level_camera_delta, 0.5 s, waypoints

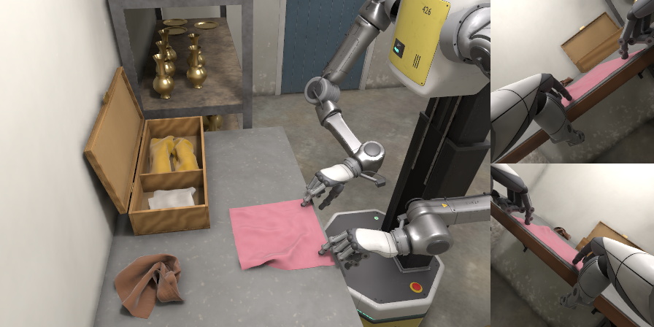R 208 754 764, -50 83 -24, -75 -56 -36, 47, tips 12 8 134, 16 96 135, 7 47 80, -11 43 71. L 235 754 570, -56 83 1, 83 56 -1, 48, tips 12 -8 134, 16 -97 135, 7 -47 80, -11 -43 72. Base. Camera 742, 0 61 79, 100 0 0

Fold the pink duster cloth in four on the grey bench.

R526501504500500499496t500500500i501491500m500500499r500500500 L524501503500500500497t500501500i500507500m500500501r500500500 B500500500
